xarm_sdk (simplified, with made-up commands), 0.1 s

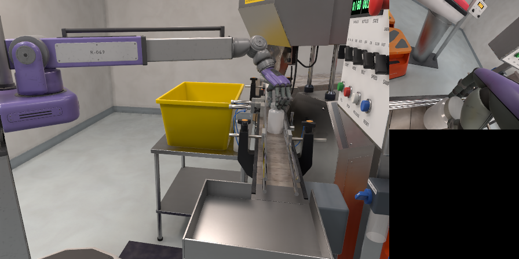R 771 -378 103, 0 -1 -100, 12 -99 0, 33, tips 2 19 120, 21 63 122, 5 71 122, -13 64 119, -28 67 108. Camera -88 -1136 373, 52 80 -31, 84 -54 0
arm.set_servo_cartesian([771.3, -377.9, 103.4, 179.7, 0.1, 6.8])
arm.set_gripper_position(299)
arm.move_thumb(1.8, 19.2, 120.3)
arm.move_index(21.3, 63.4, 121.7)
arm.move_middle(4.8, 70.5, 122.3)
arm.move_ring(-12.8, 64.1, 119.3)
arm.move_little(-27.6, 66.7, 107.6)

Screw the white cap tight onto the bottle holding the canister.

arm.set_servo_cartesian([770.5, -380.4, 92.5, 179.7, 0.1, 6.5])
arm.set_gripper_position(166)
arm.move_thumb(18.6, 60.6, 104.2)
arm.move_index(20.0, 47.7, 116.4)
arm.move_middle(4.2, 58.7, 118.4)
arm.move_ring(-12.4, 61.0, 118.3)
arm.move_little(-27.6, 66.4, 107.6)
